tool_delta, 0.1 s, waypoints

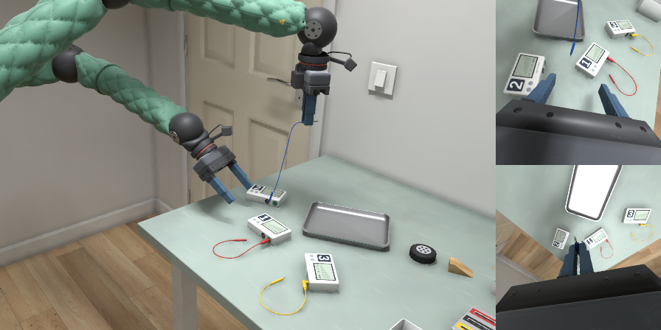R 153 325 1001, -1 100 0, 22 0 -98, 7. L -5 522 1001, 67 65 -37, -49 0 -87, 81. Camera 592, 1 41 91, 100 -3 0

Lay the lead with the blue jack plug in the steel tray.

R547517500500501519494 L496529506499500501500
